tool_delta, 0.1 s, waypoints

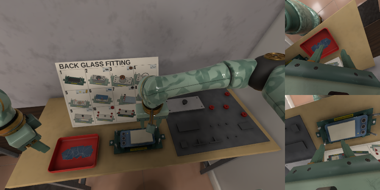R 32 461 243, 0 100 0, -99 0 -12, 53. L -347 419 153, 0 100 -1, -79 1 62, 56. Base. Head -7 49. Camera 547, 0 75 66, 100 0 0

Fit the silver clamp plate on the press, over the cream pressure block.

R469451497501500501481 L499500500500500500500 B500500500 E501499
